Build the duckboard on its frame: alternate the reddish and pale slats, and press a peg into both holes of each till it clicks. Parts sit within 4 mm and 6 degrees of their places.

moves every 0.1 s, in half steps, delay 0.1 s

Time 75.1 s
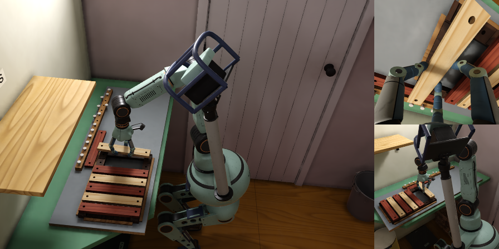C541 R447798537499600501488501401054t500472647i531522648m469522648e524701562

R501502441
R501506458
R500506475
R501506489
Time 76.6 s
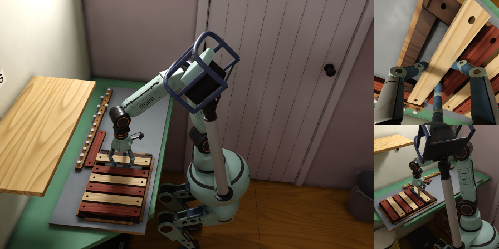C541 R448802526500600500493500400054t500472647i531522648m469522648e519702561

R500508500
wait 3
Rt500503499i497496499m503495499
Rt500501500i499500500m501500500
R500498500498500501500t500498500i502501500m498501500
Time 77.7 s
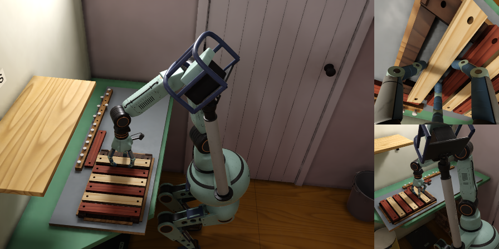C541 R448802526499600494493494400063t500466647i535525648m466524648e521702561

R497492478490500501500t500497500i500497499m500497499
R499498477t500501500i497497499
R501498483500500500500m502498500
R499494492506500498500
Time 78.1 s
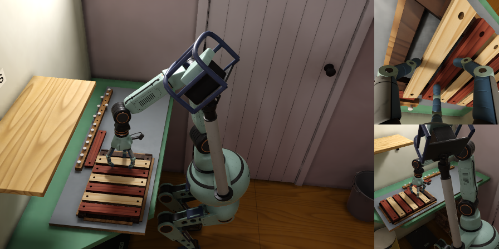C541 R448800522498599485493484401073t500456647i539523647m461523647e522702562

R498490501512502498500
R492486515510506499500i500499500
R487488532504512501500
R482492542502522499500
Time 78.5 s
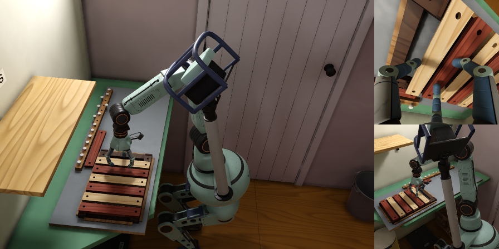C541 R447798522499600491491491401071t500457647i537522647m462522647e521702561

R481496544504530499500
R479500545506534498500
R482502546506536500500
R481502544506536500500
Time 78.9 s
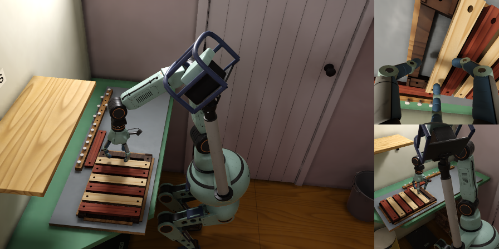C541 R443797532498600493470493405071t500457647i538522647m462522647e521702561

R481502544504534499500
R479504545504534499500
R479502545506534498500
R479502545506534500500
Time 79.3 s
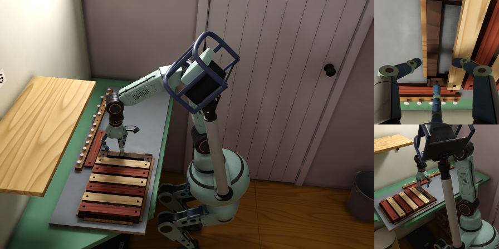C541 R438798543498600497443496418071t500457647i538522647m462522647e518703561

R480502547506534500500
R480502547506534498500
R479504545506536498500
R479504545506536500500
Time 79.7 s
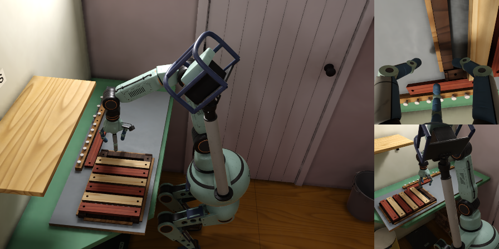C541 R434798552499600501426500433071t500457647i538522647m462522647e516703560

R479502545504534501500
R479502545504534499500
R480502547506534498500
R479502545506534498500
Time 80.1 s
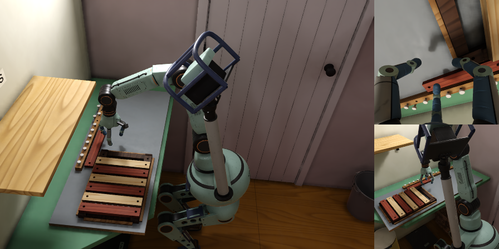C541 R429799564501600505409503458071t500457647i538522647m462522647e509705561

R481502544506534500500
R480502547506534500500
R480502547506534498500
R479504545504536499500
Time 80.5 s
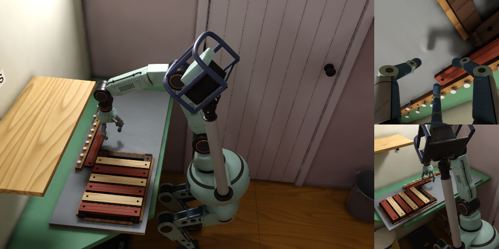C541 R425799574503600508402505483071t500457647i538522647m462522647e503708562

R479504545504534501500
R479504545504526501500
R482506542504516499500
R487508532502508499500
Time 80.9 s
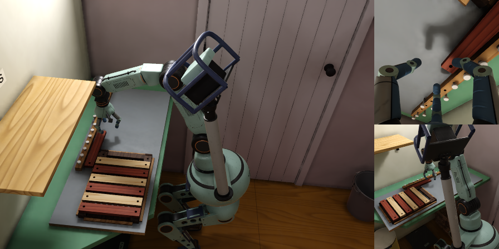C541 R421800583506599510400505504071t500457647i538522647m462522647e499710564

R492510520
R495508510
hold
hold
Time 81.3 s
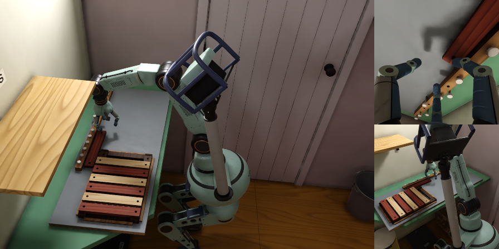C541 R419802588506599510400505508071t500457647i538522647m462522647e496712566

hold
hold
R501512497
R501522497
R500522500
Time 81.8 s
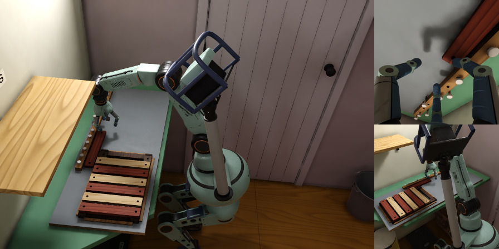C541 R419804587506599510400505508071t500457647i538522647m462522647e495712566

R501514502
R504510507
R509508516
R514508523
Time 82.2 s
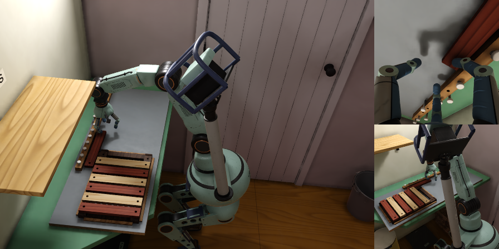C541 R419805588505599510400505508072t500457647i538522646m462522647e495712566

R515506527i498499501
R518506528i496498501
R518506530i494497501
R518506530i493496500
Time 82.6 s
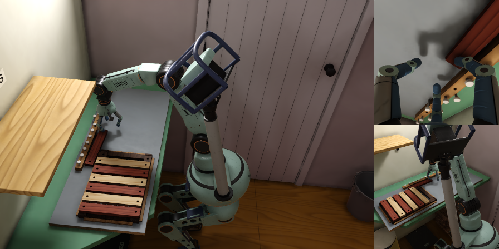C541 R422806592505599509400504507074t500457647i542524647m462522647e497711567

R518506528i492495500
R518506528i491495500
R518506530i491494500
R518506530i491494500
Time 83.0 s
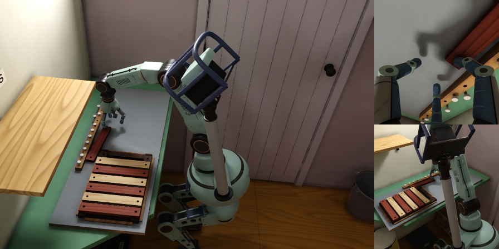C541 R425806598505599509400504508073t500457647i540524647m462522647e499710567

R518506530
R518506528i492494499
R518506530
R516506528
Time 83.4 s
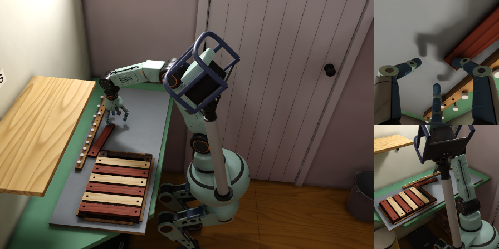C541 R429806605505599509400504508070t500457647i536522647m462522647e500709569

R516504528
R518504528i496495500
R518504528
R514504523i498496500
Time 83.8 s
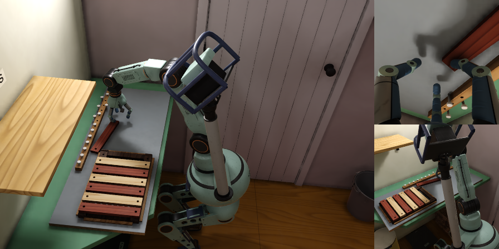C541 R432806610505599509400505508069t500457647i534521646m462522647e501709569

R511504520i499497500
R505498509
R500490500i500498500
R499482498
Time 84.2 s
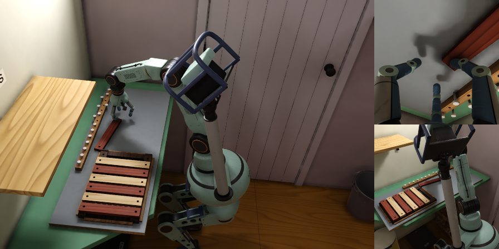C541 R434805613506599510400505508068t500457647i534520647m462522647e502709570

R499478496i502500500
R492482482500504500500i502501500
R481486462496508501500i502502500
R468492437495512504500i502503500
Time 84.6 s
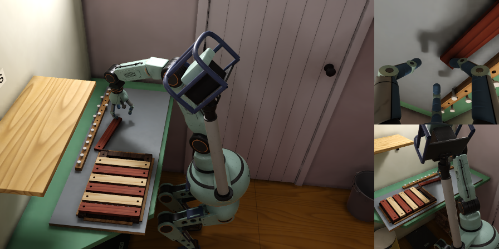C541 R433802611506599510401505509068t500457647i535518647m462522647e503708569

R458500419494516506500
R456504411492520507500
R456506413492520507500i501501500
R462506424492516507500
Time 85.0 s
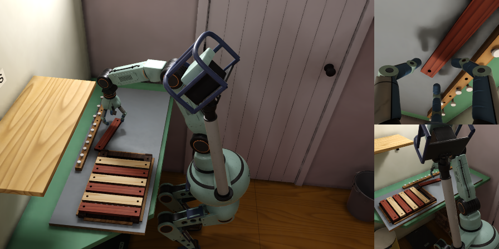C541 R424801592503600504403502522070t500457647i537521646m462522647e500709566

R469508439494514506500
R480510460495508504500
R489510480
R495506491
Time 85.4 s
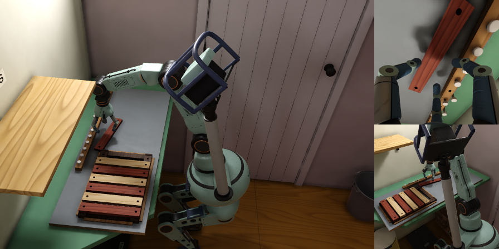C541 R418803581500600501405499530071t500457647i537521646m462522647e499710565

R499504498
R500502500
hold
hold
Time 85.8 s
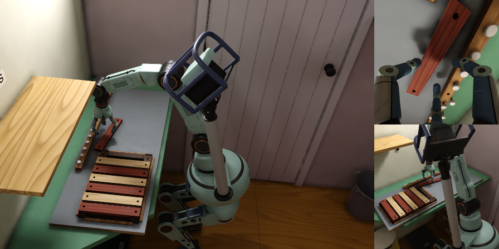C541 R417804580499600500405499530071t500457647i537521646m462522647e498710565

hold
R508504499500496500500
R513510500500494500500
R511516501
R504520501500498500500
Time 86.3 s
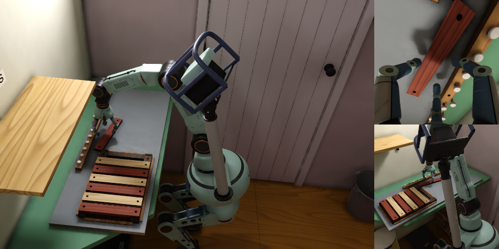C541 R419805580499600500404499528071t500457647i537521646m462522647e499710565

R500522500
R500522500
R500514500
hold
